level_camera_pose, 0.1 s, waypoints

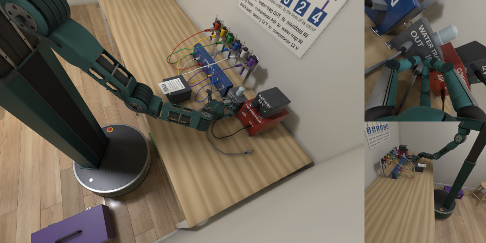R 309 624 512, 89 16 42, 44 -50 -75, 6, tips 0 -20 152, 4 2 152, -8 4 152. Base. Camera 1432, 8 84 54, 100 -9 0
R577656378589516542544450425006t500500500i500500500m500500500 B500500500

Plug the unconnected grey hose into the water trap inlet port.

R579658380590515541543451424044t500536474i458477452m542476453
